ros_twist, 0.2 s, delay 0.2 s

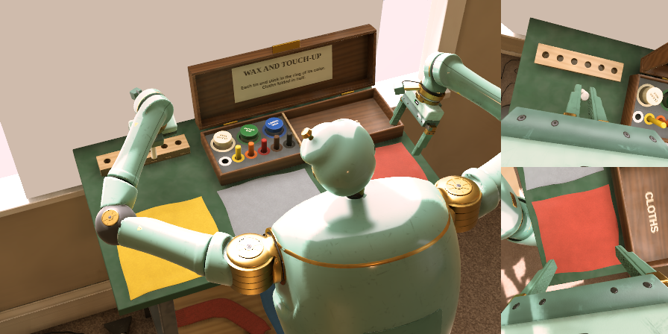R 443 -283 936, 0 34 -94, 100 1 1, 110. L 656 334 923, 43 2 -91, 1 -100 -1, 14. Base. Camera -763 533 2272, 66 -22 -72, -33 -94 -2

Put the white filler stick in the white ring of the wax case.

right_twist: {linear: {x: 0.000, y: 0.000, z: 0.000}, angular: {x: 0.00, y: 0.00, z: 0.00}}
right_gripper: {position: 0.110}
left_twist: {linear: {x: -0.050, y: -0.217, z: -0.002}, angular: {x: 0.00, y: 0.00, z: 0.00}}
left_gripper: {position: 0.008}
cmd_vel: {linear: {x: 0.000, y: 0.000}, angular: {z: 0.00}}
